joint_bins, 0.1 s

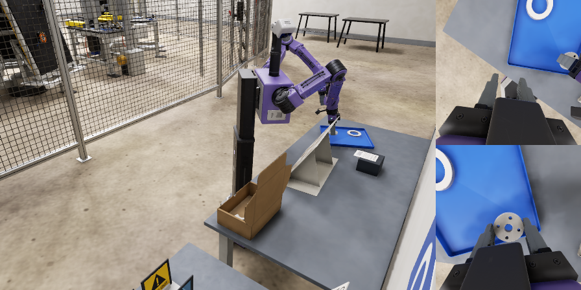R joints 130 5 39 111 -57 -50 117, 450 -56 853, 19 -8 -98, -37 -93 0, 57. L joints 148 37 38 126 -50 -62 67, 437 151 971, 20 -5 -98, -24 -97 0, 39. Torso joints 713. Base. Camera -401 -1825 1733, 6 88 -47, 100 -6 0

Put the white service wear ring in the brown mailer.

135 142 128 131 134 120 114 127 117 112 132 114 125 135 132 107 128 128 128 128
